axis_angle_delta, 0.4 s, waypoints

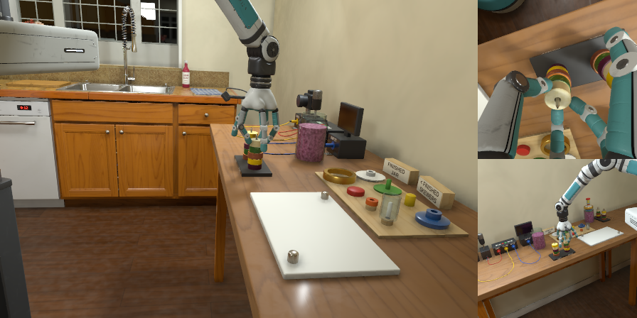R 461 512 102, 0 0 -100, 77 64 0, 32, tips 0 -24 146, 89 -29 145, 14 20 146, -14 19 147, -90 -29 145. Camera 624 -451 341, -21 93 -30, 97 23 5

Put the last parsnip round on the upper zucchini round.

position: 2.8 -2.4 4.2; gripper: 3.4; thumb: 0.0 -0.1 -0.1; index: 1.1 -0.4 -0.6; middle: 0.1 0.1 -0.1; ring: -0.1 0.2 -0.1; little: -1.2 -0.4 -0.7
